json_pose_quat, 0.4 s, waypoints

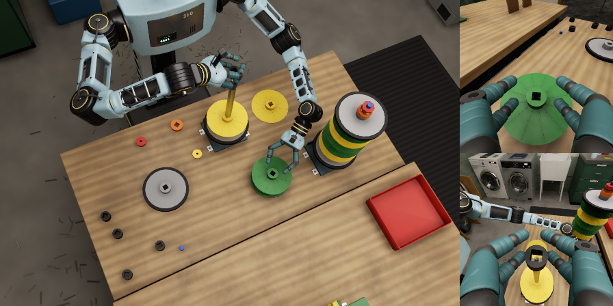R 401 67 474, -12 86 -50, 99 14 0, 14, tips 19 -17 129, 19 13 129, -19 23 131, -19 -23 131. L 631 157 112, 45 -74 -50, -85 -52 0, 53, tips 19 35 131, 19 -34 131, -19 -35 131, -19 35 131. Base. Camera 982 -342 1589, -29 23 -93, 44 89 8
{"right": {"position": [0.401, 0.067, 0.474], "rotation": [0.378, -0.568, -0.653, -0.329], "gripper": 0.014, "thumb": [0.019, -0.017, 0.129], "index": [0.019, 0.013, 0.129], "middle": [-0.019, 0.023, 0.131], "ring": [-0.019, -0.023, 0.131]}, "left": {"position": [0.631, 0.157, 0.112], "rotation": [0.245, 0.755, -0.422, 0.437], "gripper": 0.053, "thumb": [0.019, 0.035, 0.131], "index": [0.019, -0.034, 0.131], "middle": [-0.019, -0.035, 0.131], "ring": [-0.019, 0.035, 0.131]}, "base": [0.000, 0.000, 0.000]}

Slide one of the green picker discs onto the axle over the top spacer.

{"right": {"position": [0.401, 0.073, 0.431], "rotation": [0.375, -0.570, -0.655, -0.326], "index": [0.019, 0.013, 0.128], "middle": [-0.019, 0.014, 0.129], "ring": [-0.019, -0.014, 0.129]}, "left": {"position": [0.643, 0.137, 0.081], "gripper": 0.050, "thumb": [0.019, 0.032, 0.131], "index": [0.019, -0.031, 0.131], "middle": [-0.019, -0.032, 0.131], "ring": [-0.019, 0.032, 0.131]}}
